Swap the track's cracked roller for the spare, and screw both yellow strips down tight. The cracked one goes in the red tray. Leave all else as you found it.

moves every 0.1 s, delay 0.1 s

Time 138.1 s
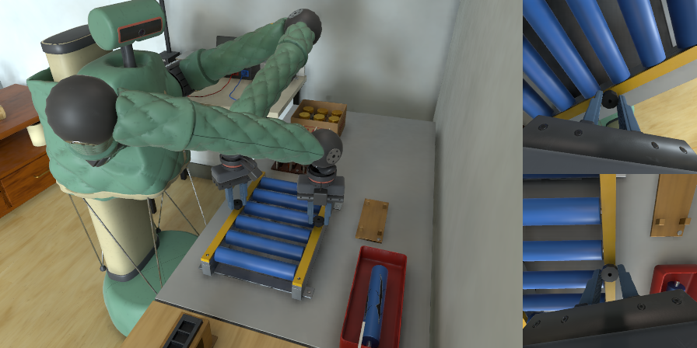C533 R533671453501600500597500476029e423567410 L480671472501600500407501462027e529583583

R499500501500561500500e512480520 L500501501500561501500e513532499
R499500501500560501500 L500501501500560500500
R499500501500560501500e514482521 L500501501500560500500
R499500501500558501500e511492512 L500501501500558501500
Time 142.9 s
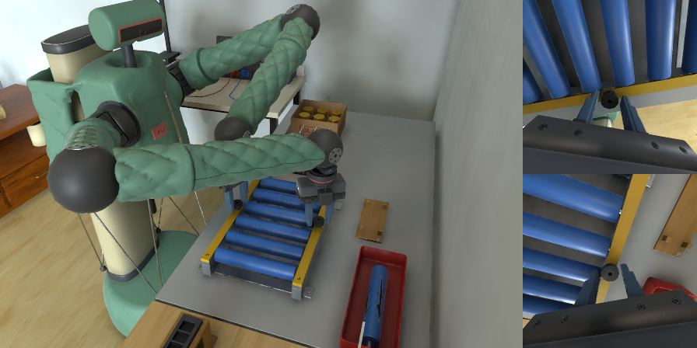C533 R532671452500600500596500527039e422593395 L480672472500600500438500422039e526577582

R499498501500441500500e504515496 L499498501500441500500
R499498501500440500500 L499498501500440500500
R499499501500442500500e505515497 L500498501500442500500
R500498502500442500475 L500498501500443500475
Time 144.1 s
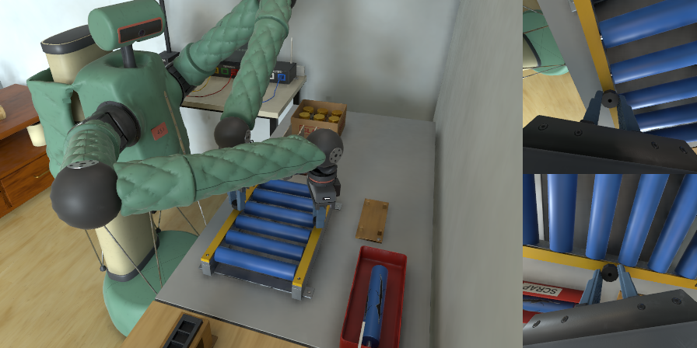C533 R532671453500600500498500600028e422599393 L479671472500600501560501420027e510556579

R500499501499561500500 L501498500499562501500
R500499500499561500500e503495503 L501498500499561500500
R500499500499561500500 L501498500499561500500
R499499500500560500500e504493504 L500498500499561500500e522536499
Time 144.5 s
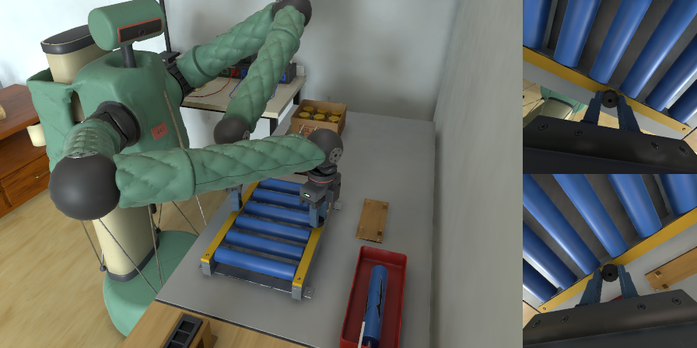C533 R532671453500600501580500560028e422595395 L479671472500600501471501404027e523573582

R499499500499561500500 L500498500499562500500
R499499500499561500500e505492505 L500498499499562500500
R499499500499560500500 L501499499499560501500
R499499500500560500500e505492505 L500499499500561501500e515534499
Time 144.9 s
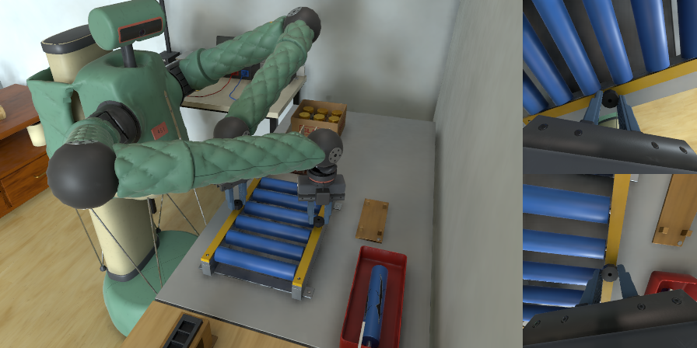C533 R533671453500600500599500489028e422591396 L479671472501600500413501450027e529582583

R499499500500559500500 L500499499499561500500
R499499500500559500500e507490507 L500499499499561500500
R499500500500560501500 L500499499499561501500
R499500501500559501500e508489508 L500499499499560501500
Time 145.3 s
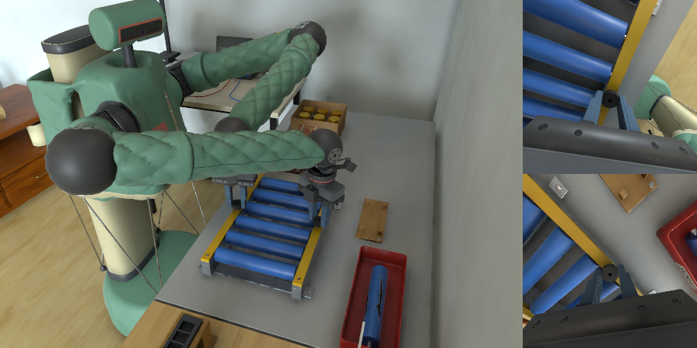C533 R533671453501600500558500418028e422585399 L480672472501600501405500533027e533592583

R499500501500561501500 L500499499499562501500
R498500501500560500500e507487509 L500499499499561501500e508527498
R498500501500560500500 L499499500499561501500
R498500501500561501500e508486511 L499499500500562501500
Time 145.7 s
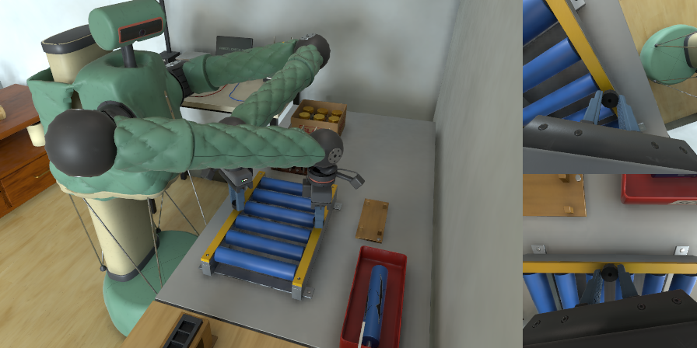C533 R533671453501600500468500405028e422577403 L480672472501600500471500596027e537603583

R498500501500560501500 L499499500500562501500
R499500501500559501500e509485513 L499499500500561501500
R499500501499560501500 L499499500500561501500
R499500501499560500500e511482516 L499499500500561501500e503521497
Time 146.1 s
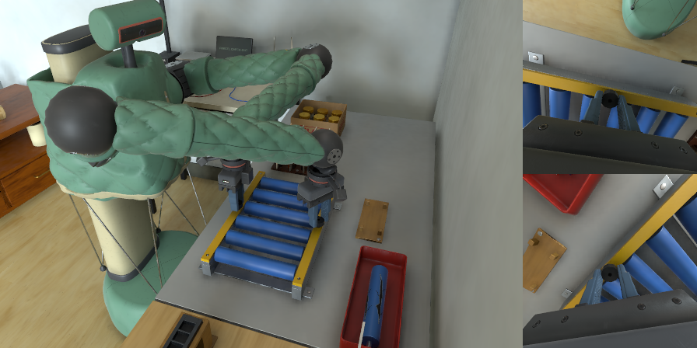C533 R533671452500600500412500452028e423571407 L480672472500600500543500590027e539609582

R499500501500559500500 L499499500500560501500
R499500501500557500500e512482518 L499499500500558500500
R499500501500556501500 L500499500500558500500
R499500501500556501500e515480523 L500499501500558500500
